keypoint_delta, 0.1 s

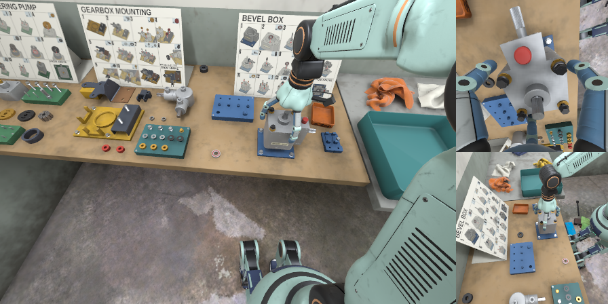R 183 445 394, 0 100 0, -77 0 -63, 125, tips 0 -71 146, 61 35 147, -61 35 147. Camera 560, 0 85 53, 100 0 0

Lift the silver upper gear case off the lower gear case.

R500502499504500504497500498t500500500i500500500m500500500
